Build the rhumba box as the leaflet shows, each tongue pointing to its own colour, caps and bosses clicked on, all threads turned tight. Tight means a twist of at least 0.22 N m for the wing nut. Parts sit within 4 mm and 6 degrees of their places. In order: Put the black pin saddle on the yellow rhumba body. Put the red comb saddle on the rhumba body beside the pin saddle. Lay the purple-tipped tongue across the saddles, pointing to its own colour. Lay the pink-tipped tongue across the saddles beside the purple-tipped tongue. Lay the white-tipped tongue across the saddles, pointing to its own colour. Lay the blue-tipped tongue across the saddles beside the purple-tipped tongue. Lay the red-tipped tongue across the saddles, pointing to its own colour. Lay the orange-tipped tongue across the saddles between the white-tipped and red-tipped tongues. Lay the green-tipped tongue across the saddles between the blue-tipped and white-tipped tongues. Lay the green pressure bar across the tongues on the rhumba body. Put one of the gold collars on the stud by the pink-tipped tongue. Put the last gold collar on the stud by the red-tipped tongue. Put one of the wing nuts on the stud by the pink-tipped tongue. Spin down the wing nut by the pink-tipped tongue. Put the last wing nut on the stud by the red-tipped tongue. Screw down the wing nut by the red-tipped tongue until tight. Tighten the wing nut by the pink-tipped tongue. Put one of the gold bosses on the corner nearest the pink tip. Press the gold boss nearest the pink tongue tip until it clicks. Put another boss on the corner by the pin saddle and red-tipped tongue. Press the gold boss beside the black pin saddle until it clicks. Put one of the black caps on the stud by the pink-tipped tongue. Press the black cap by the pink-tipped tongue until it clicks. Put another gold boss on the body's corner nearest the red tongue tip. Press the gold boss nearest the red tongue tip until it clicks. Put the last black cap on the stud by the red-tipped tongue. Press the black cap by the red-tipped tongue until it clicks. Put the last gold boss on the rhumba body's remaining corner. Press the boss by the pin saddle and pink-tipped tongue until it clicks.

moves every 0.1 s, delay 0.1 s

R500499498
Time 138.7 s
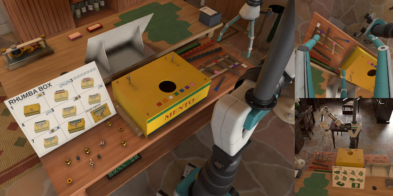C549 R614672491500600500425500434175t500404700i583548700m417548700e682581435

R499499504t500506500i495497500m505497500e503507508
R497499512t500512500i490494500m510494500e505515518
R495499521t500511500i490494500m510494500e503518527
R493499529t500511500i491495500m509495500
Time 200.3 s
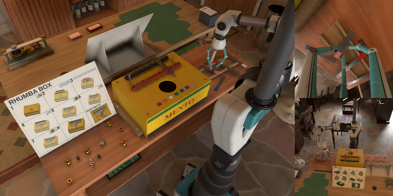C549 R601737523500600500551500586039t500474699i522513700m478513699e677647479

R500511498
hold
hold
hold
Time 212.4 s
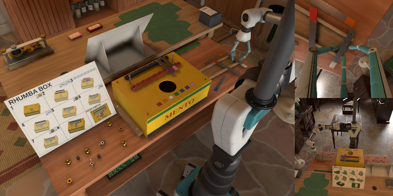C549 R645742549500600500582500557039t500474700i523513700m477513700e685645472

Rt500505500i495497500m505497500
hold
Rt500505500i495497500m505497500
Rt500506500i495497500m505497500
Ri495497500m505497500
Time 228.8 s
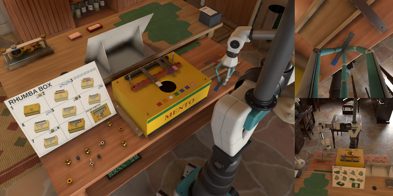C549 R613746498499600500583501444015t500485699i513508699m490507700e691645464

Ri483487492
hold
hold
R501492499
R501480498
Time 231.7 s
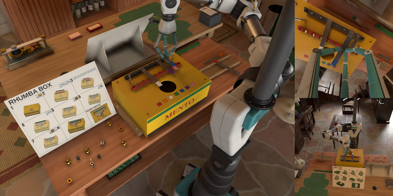C549 R522687484500600500583500556009t500486699i506508697m498508698e609631500

R490540497
R497530498
R499517497
hold
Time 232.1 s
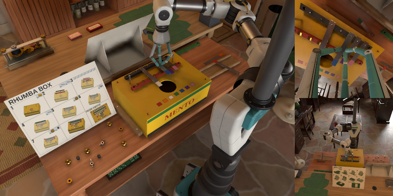C549 R518700483501600500579500561009t500486699i506508697m498508698e604636500

hold
hold
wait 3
R500502499
R500506500
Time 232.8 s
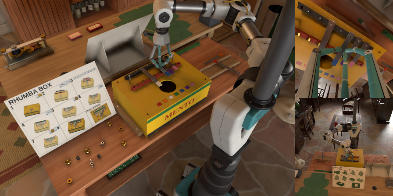C549 R518701483500600500579500561009t500486699i506508697m498508698e605637500

R500509500
R500509499
R500506499
hold
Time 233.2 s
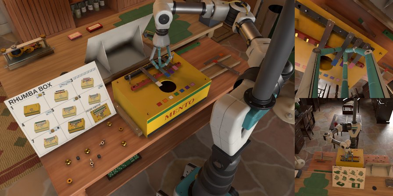C549 R518704483500600500579500561009t500486699i506508697m498508698e605639500

hold
hold
hold
Rt500516494i488489493m514486491
Rt500506498i498494498m502493497
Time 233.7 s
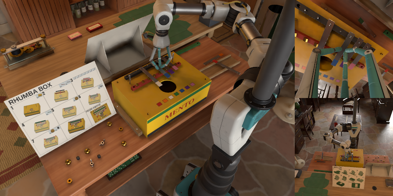C549 R518705483500600500579500561009t500486699i506508697m498508698e605639501

Rt500495500i509501502m488501501
Rt500492501i513504503m483504502
Rt500491501i514505503m482505502
Rt500491502i507503501m491503501
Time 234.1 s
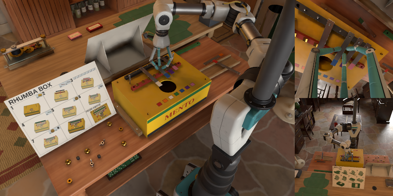C549 R518705483500600500579500561019t500483698i514509698m488509698e605639501

Rt500497501i501500500m493502501
Rt500501500m492502502
R501494498m491503502
R501485498
R503471499m490503503
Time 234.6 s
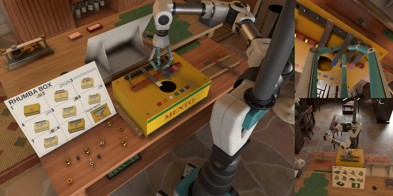C549 R518705484500600500579500561030t500476700i520511699m485510698e605639501

R506456501
R516449506m502499500
R531450513500499501500m505499499
R545464519500498500500m505499499
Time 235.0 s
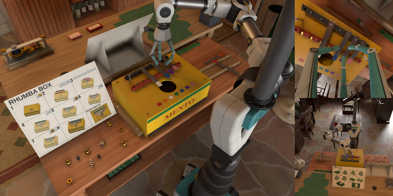C549 R519696484500600500579500561037t500477699i520511699m475513701e606635500

R556482525500497500500
R562499527500497500500
R564509529500497500500e566511494
R564515529500496499500e568510490
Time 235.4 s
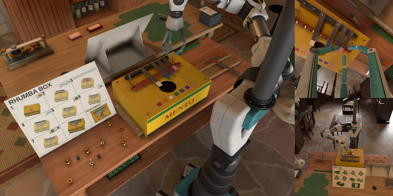C549 R535686492499600500578501563033t500477699i520511699m480512700e622633500

R564517529500496499500e564511487
R564518528500496499500e565511483
R564518528
R564518529501497500500
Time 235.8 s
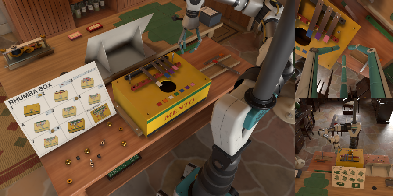C549 R555691501500600500575501566033t500477699i520511699m480512700e642636497

R564518529501497500500
R564518529500497499500
R564518529500497499500
R564518529500497499500
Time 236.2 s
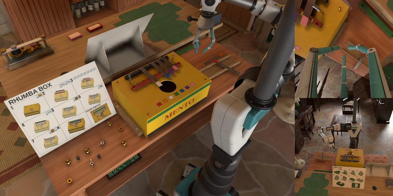C549 R573697510499600500573501568033t500477699i520511699m480512700e661640490

R564518529500496500500
R564518529
R564519529501497500500
R562522528501497499500
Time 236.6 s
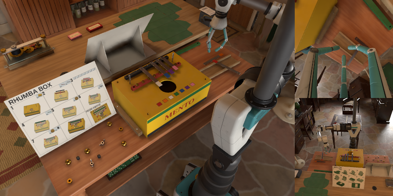C549 R593703519499600499571501571033t500477699i520511699m480512700e674642481

R560528526501497499500
R553538523501497499500
R544549519
R531554513500498500500
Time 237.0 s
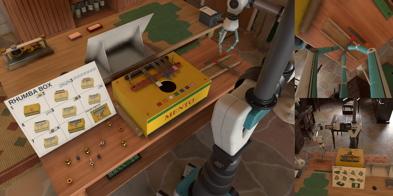C549 R612710529500600500569500573033t500477699i520511699m480512700e683643473

R519553508
R510545503
R505534501501500500500
R501521499
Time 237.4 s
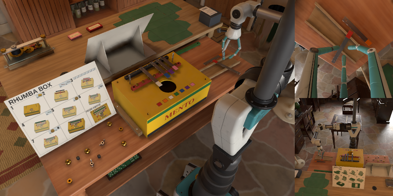C549 R622729533500600499567501574033t500477699i520511699m480512700e685644471

hold
hold
hold
hold
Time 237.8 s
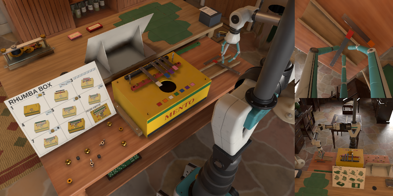C549 R622734534500600500567500574033t500477699i520511699m480512700e685644471

R500499499
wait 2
R500505498t500497500i503502500m497501500
R500511498
R500516498
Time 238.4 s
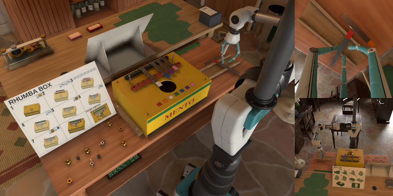C549 R622735534500600500567500574037t500475699i521512699m478512700e685644472

R500517499
R500514499
R500510499
R499506498
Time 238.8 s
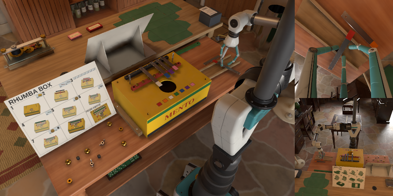C549 R623740534500600500567500574039t500474699i523513699m477513700e684645472

hold
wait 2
R500498499
hold
hold
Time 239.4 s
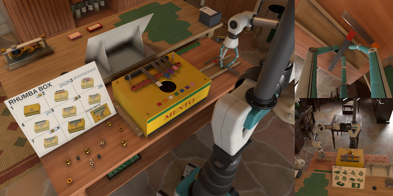C549 R622742534500600500567500574040t500474699i523513699m477513700e684645473

hold
Rt500505500i496498500m505497500
hold
Rt500505500i496498500m505497500
Rt500505500i496498500m505497500
Rt500505500i496497500m505497500
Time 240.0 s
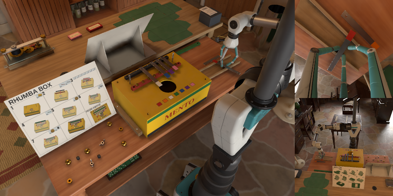C549 R622742534500600500567500574029t500479699i519511699m482510700e684645473

Rt500501500i496497500m506497499
Rt500499500i496497500m506496499
Ri496497500
Ri496497500m504497500
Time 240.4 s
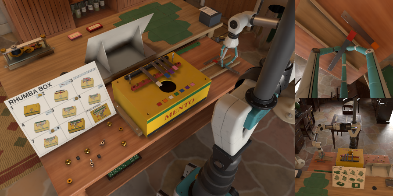C549 R622742534500600500567500574021t500480700i514508700m488508700e684645473

Ri495497500m504497500
Ri495497500m504497500
Ri495497500m505497500
Ri495497500m505496500
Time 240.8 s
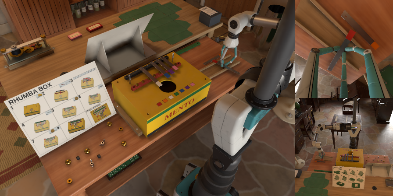C549 R622742534500600500567500574015t500479700i509506700m492506700e684645473

Ri495496499m505496499
Rt500505499i495496498m505496498
Rt500511497i489493495m511492495
Rt500512497i488492494m513491494
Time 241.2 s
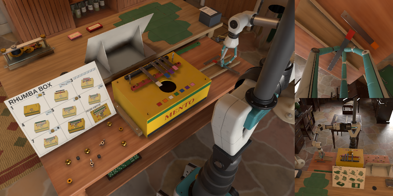C549 R623742534500600500567500574010t500479700i506504700m495504700e684645472

Rt500510497i487491494m514491493
Rt500511496i486490493m515490492
Rt500513496i485490493m516489492
Rt500514496i484489492m517488491
Rt500515495i482488491m519488490
Rt500516495i481487491m520487490
R500494498t500517495i480486490m521486489
R500485498t500518494i479486489m522485488
R499470499t500519493i477485488m524485487
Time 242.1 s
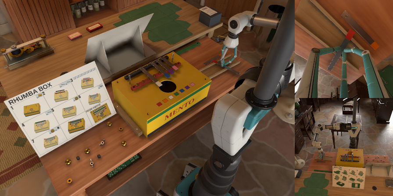C549 R623741534500600500567500574007t500482699i504504699m496504700e684645472

R499454498
R496441497500502500500
R492433494500505500500
R485431488500511500500m524484487
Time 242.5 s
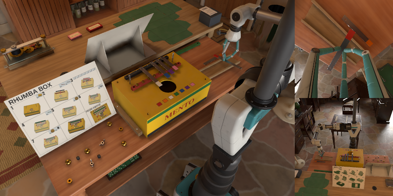C549 R622728534500600500568500574006t500482699i503504699m496504700e685644471

R475434482500518499500
R465442475500526499500
R455452470499533499500
R448464465499539500500
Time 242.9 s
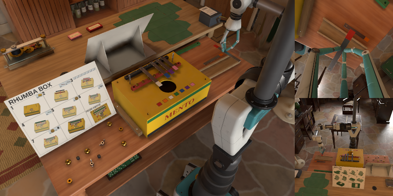C549 R614708528500600500581500559006t500482699i503504699m496504700e684643472

R443474461500543500500
R440483459500545500500
R439489458500546500500
R438493458500547500500
